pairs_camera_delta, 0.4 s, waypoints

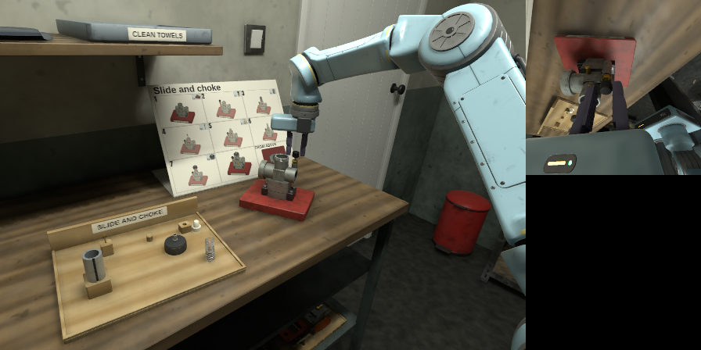R 94 -61 806, -5 91 42, 99 9 -6, 23. Base. Camera 420, 6 -91 -42

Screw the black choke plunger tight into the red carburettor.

position x=-2 y=+0 z=+0 rotation rx=+0.3 ry=-1.2 rz=-0.5 grip=-23
